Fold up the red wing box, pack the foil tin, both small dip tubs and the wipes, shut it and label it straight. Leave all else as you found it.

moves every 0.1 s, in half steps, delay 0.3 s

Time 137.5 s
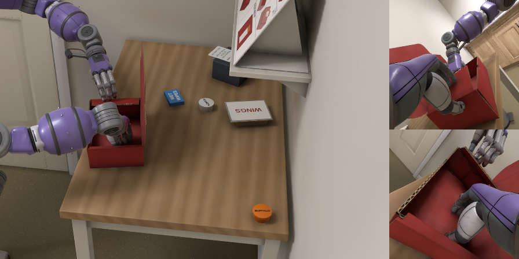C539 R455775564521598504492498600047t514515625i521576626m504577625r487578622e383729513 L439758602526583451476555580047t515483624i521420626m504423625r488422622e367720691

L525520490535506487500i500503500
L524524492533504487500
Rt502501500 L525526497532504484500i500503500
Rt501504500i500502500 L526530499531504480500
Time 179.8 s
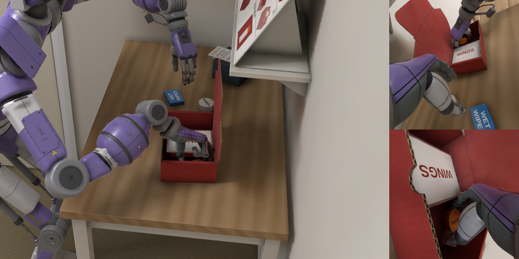C539 R511774544525588460584500553055t515511625i524580625m506582625r490541561e430744495 L498746622499600500454500589063t515490625i524411626m506411625r490459565e437703697

R489446500m500499501 L570514496500498500500
R479436499m500498501 L579528495500496500500
R474434496 L567542498501496498500
R471432487504498501500m500498500 L552550498
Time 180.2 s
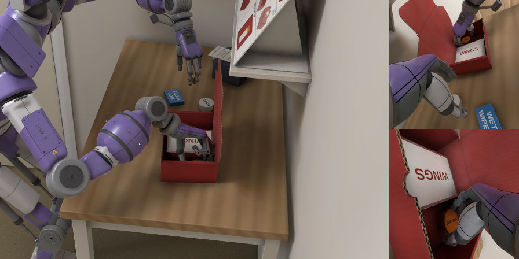C539 R511770544525588460584500554055t515512625i524581625m506584625r490541566e431743495 L504747622499600500453500588069t515495625i524411626m506411625r490460566e441705695

R479444460514496503500 L529548498
R489458432521492506500 L509540499
R493468416527490508500e445460424 L500522500
R495474411531490508500 L500508500
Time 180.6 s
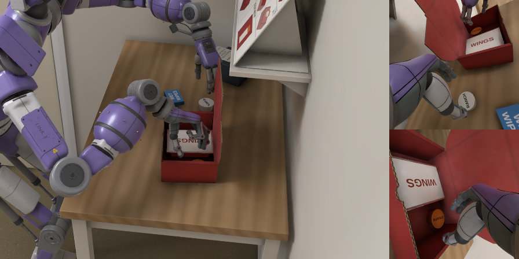C539 R506755543525589462584499554054t515513625i524581625m506581626r490541566e433739492 L518755622499600500451500587069t515495625i524411626m506411625r490460566e449710687

R499478412531492508500
R500478408531492508500
R500478410529490507500
R500478415529490507500
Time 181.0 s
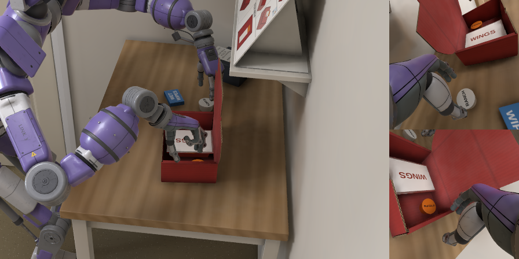C539 R504748527523596481580493559053t515513625i524581625m506581626r490541566e422731477 L519760622500600500452500587069t515495625i524410626m506411625r490460566e449712685

R500482432524492505500
R500488449518496503500
R498496476510498502500
hold
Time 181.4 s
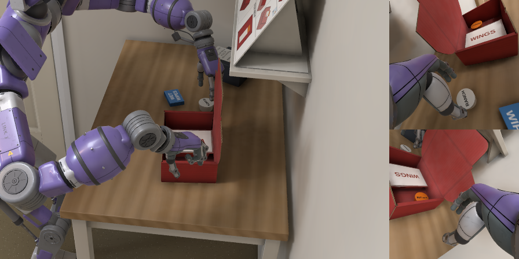C539 R504743509518598505577483562053t515513625i524581625m506581626r490541566e412724468 L519761622500600500451500587069t515495625i524410626m506411625r490460566e449712685

hold
hold
hold
L500514500500498500500
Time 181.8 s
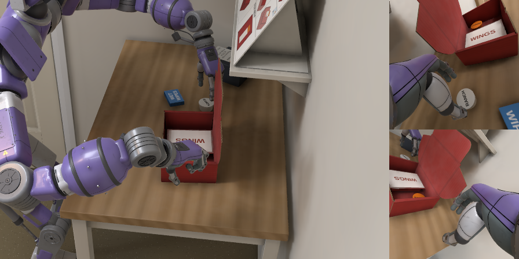C539 R504741502517598514575478562053t515513625i524581625m506581626r490541566e411723467 L519761622500600500451500587069t515495625i524410626m506411625r490460566e449712685

L499530502500496500500
L497536501
L499532502500498500500
L499532502
